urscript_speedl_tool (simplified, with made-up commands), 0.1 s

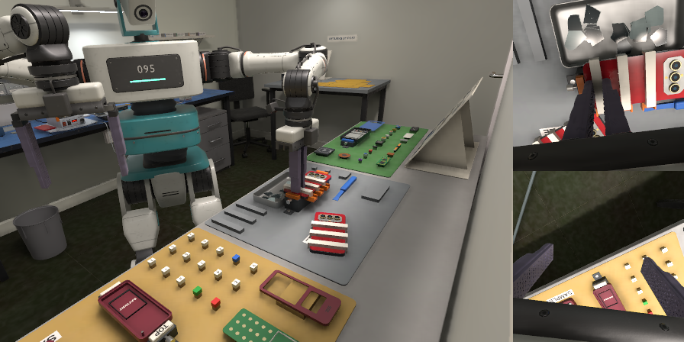R -342 226 535, 0 100 0, 96 0 29, 128. L 90 359 709, 0 100 0, 61 0 80, 12. Camera 417, -2 40 92, 100 5 0

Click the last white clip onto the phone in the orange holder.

right: speedl(in_tool([0.000, -0.001, 0.000, 0.00, 0.00, 0.00]), a=5)
right: rq_move(0)
left: speedl(in_tool([0.002, 0.003, 0.056, 0.00, 0.00, 0.00]), a=5)
left: rq_move(254)
